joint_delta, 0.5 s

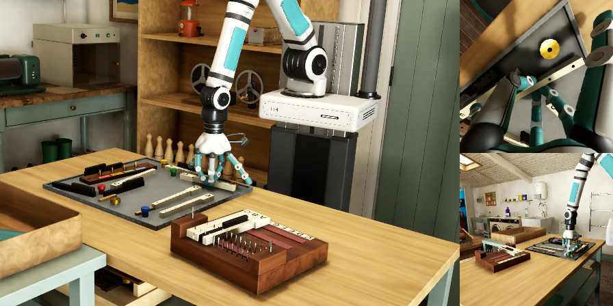R joints 23 30 133 0 17 -14, 400 -141 830, 0 0 -100, 99 -15 0, 8, tips 0 -13 146, 110 -36 131, 7 9 146, -6 9 146, -112 -36 130. Torso joints 703. Base. Camera 1815 628 1358, -86 -43 -26, -46 89 5

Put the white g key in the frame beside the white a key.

R482417504498579549503t500528479i489504508m486480482r514479482l511504510 B500500500
